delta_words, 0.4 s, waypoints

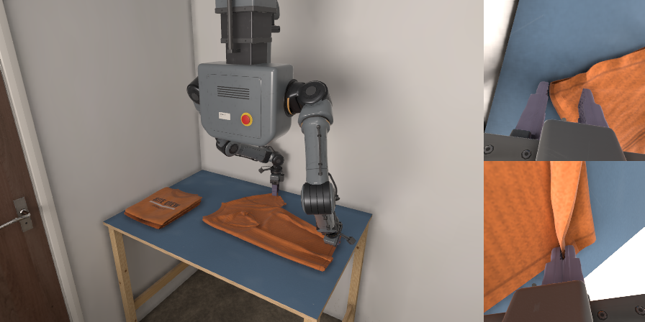R 409 869 1218, 35 77 53, 42 -64 64, 4. L 185 867 1702, -1 100 0, -31 0 -95, 40. Base. Camera 892, 0 37 93, 100 1 0

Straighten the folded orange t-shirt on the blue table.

R up 1 away 1 open 2 L right 2 down 10 tipaway 0 B500500500
